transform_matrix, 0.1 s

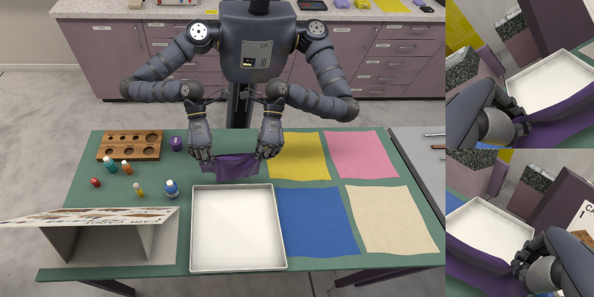R 527 -195 169, 17 19 -97, 99 -1 17, 0, tips 13 45 122, 21 55 125, 3 55 125, -12 49 119, -28 51 109. L 529 -34 171, 17 -19 -97, -98 2 -18, 0, tips 16 -37 125, 20 -50 126, 5 -46 125, -13 -47 122, -28 -49 109. Base. Camera 978 -198 826, -59 6 -80, 6 100 3
right matrix: -0.023 0.985 0.170 0.527 0.982 -0.010 0.190 -0.195 0.189 0.171 -0.967 0.169; gripper: 0.000; thumb: 0.013 0.045 0.122; index: 0.021 0.055 0.125; middle: 0.003 0.055 0.125; ring: -0.012 0.049 0.119; little: -0.028 0.051 0.109
left matrix: -0.048 -0.984 0.171 0.529 -0.982 0.015 -0.190 -0.034 0.185 -0.177 -0.967 0.171; gripper: 0.000; thumb: 0.016 -0.037 0.125; index: 0.020 -0.050 0.126; middle: 0.005 -0.046 0.125; ring: -0.013 -0.047 0.122; little: -0.028 -0.049 0.109
base: 0.000 0.000 0.000

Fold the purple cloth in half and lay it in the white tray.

right matrix: -0.030 0.977 0.211 0.561 0.981 -0.012 0.194 -0.197 0.192 0.213 -0.958 0.170; thumb: 0.020 0.074 0.105; index: 0.019 0.035 0.116; middle: 0.005 0.045 0.120
left matrix: -0.055 -0.977 0.208 0.562 -0.981 0.014 -0.192 -0.035 0.184 -0.215 -0.959 0.171; thumb: 0.019 -0.066 0.112; index: 0.019 -0.033 0.118; middle: 0.005 -0.040 0.121
